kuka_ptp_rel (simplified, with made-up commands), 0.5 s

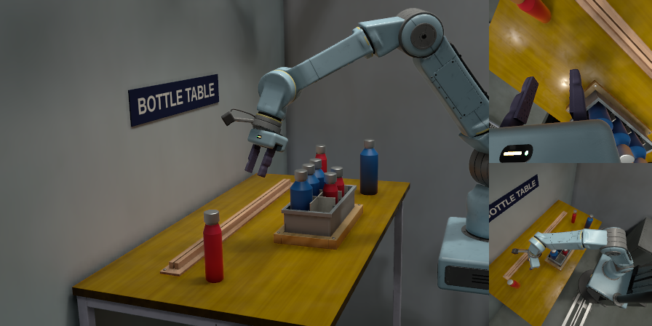R joints -40 31 -17 87 16 49 126, 586 333 215, 27 34 -90, 78 -62 0, 46. Torso joints 540. Base. Camera 89 1539 515, 38 -90 -22, -92 -38 -4

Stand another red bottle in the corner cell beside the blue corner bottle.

PTP_REL {A1 -0.91, A2 15.87, A3 2.68, A4 -28.96, A5 -6.01, A6 15.49, A7 -3.94}
